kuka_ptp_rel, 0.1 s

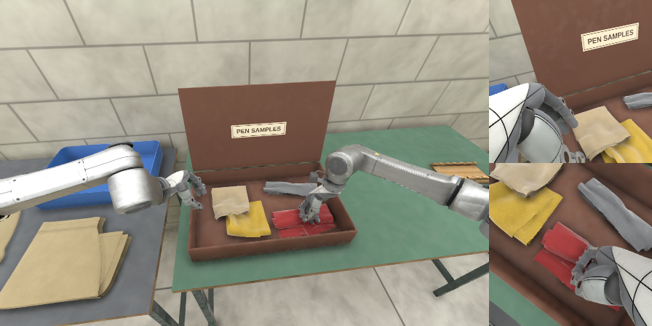R joints 37 62 -49 94 -99 81 -147, 459 -271 897, -69 12 -71, 72 12 -68, 0, tips 27 91 110, 25 101 115, 5 90 120, -15 84 115. L joints 54 57 -59 121 -138 60 -91, 540 74 994, 0 -44 -90, -100 0 0, 35, tips 14 -25 134, 25 -76 135, 7 -76 135, -11 -44 72. Torso joints 807. Base. Camera 135 -10 1511, 72 -9 -69, -12 -99 0

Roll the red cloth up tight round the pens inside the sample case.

R: PTP_REL {A1 0.98, A2 -1.05, A3 -0.36, A4 -2.10, A5 0.36, A6 1.17, A7 0.53}
